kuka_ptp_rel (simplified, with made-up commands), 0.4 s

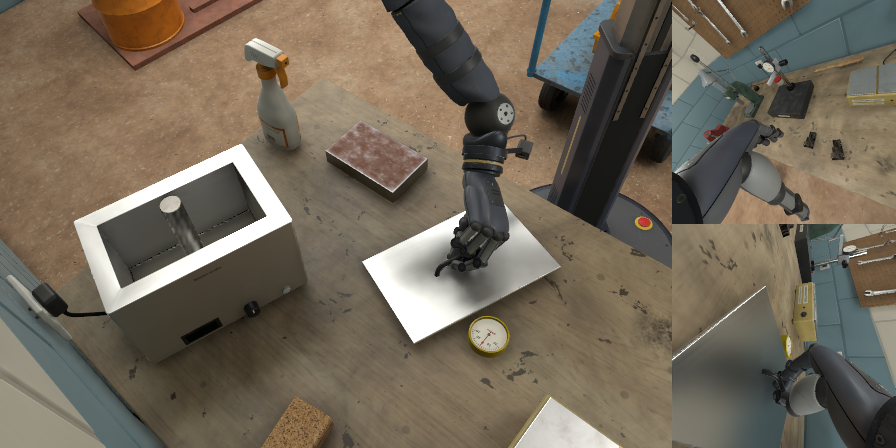R joints 70 84 -130 117 -31 -51 78, 393 -469 37, 31 -57 -76, 92 39 8, 1, tips 15 37 124, 23 50 125, 6 55 125, -10 40 63, -21 39 56. L joints 87 13 -74 99 52 -100 77, 543 -31 337, 0 0 -100, -100 0 0, 96, tips 15 12 123, 21 -106 124, 4 -106 125, -13 -107 122, -28 -104 102. Torso joints 860. Camera 872 -608 827, -58 -5 -81, 4 99 -9

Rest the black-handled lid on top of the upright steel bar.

R: PTP_REL {A1 1.42, A2 12.37, A3 11.75, A4 10.39, A5 13.55, A6 6.55, A7 -18.73}
R: GRIP(0.0)
R: SET_thumb({thumb_x -0.1, thumb_y 4.3, thumb_z -1.3})
R: SET_index({index_x -0.8, index_y -2.2, index_z -0.3})
R: SET_middle({middle_x -0.6, middle_y -2.7, middle_z -0.5})
R: SET_ring({ring_x 0.1, ring_y -0.1, ring_z -2.8})
R: SET_little({little_x -0.4, little_y 1.1, little_z -2.3})
L: PTP_REL {A1 -0.57, A2 0.00, A3 -0.26, A4 -0.14, A5 -0.54, A6 0.39, A7 -0.04}
SET_torso({t1 4.6})
